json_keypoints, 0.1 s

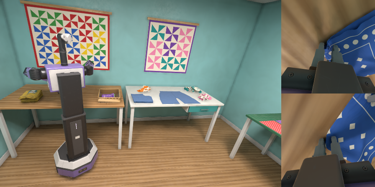R 322 -113 14, 12 4 -99, 94 31 13, 17. L 392 5 15, 2 -5 -100, 35 -94 5, 21. Base. Camera -1505 260 881, 70 -59 -39, -61 -79 9
{"right": {"points": [307.3, -117.5, 133.3, 304.4, -118.5, 11.9, 339.6, -107.1, 16.7]}, "left": {"points": [389.0, 11.0, 135.3, 398.6, -13.9, 16.5, 384.5, 24.0, 14.3]}, "base": [0.0, 0.0, 0.000]}

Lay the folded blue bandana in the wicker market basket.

{"right": {"points": [312.6, -116.2, 131.2, 311.2, -116.5, 10.0, 343.4, -106.1, 14.4]}, "left": {"points": [394.1, 0.8, 132.3, 400.1, -15.2, 12.2, 387.4, 19.1, 12.5]}}
